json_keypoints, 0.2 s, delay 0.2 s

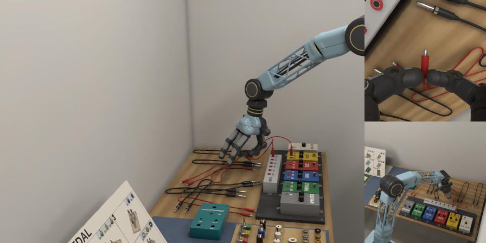R 743 -160 85, 18 1 -98, 64 75 13, 3, tips 0 -15 158, 30 94 177, 0 11 160, -30 95 176. Base. Camera 241 1500 722, 41 -87 -27, -91 -41 -5
{"arm": {"points": [721.0, -161.4, 202.7, 735.9, -168.6, 83.3, 750.5, -151.6, 86.3], "thumb": [0.0, -14.8, 158.2], "index": [30.3, 94.4, 176.7], "middle": [0.0, 11.0, 160.3], "ring": [-30.3, 95.3, 176.0]}, "base": [0.0, 0.0, 0.000]}

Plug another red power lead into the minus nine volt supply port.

{"arm": {"points": [691.1, -161.7, 200.1, 728.9, -161.2, 85.8, 734.9, -142.5, 89.6], "thumb": [0.0, -11.7, 155.9], "index": [30.3, 94.3, 176.8], "middle": [0.0, 5.1, 157.2]}, "base": [0.1, 0.0, 0.000]}
